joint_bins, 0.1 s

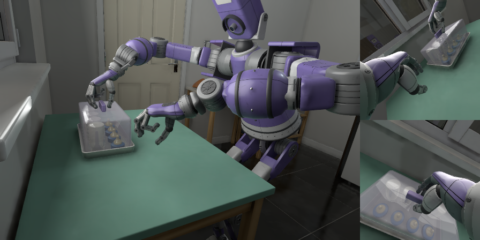R joints 134 48 -107 97 -112 50 -115, 629 -163 927, 3 19 -98, 100 -2 2, 34, tips 15 22 124, 24 71 126, 6 71 126, -10 41 62. L joints 117 64 -99 122 41 -30 48, 539 125 898, 29 -21 -93, -75 55 -36, 40, tips 15 -20 124, 24 -75 125, 7 -74 125, -10 -40 66. Torso joints 354. Base. Camera 750 676 1142, -46 -83 -30, -88 47 7

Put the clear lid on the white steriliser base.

128 128 128 128 128 128 128 97 128 128 128 128 128 128 128 128 128 128 128 128 128 128 128 128 128 128 128 106 128 128 128 128 128 128 128 128 128 128 128 128 128 128 128 128
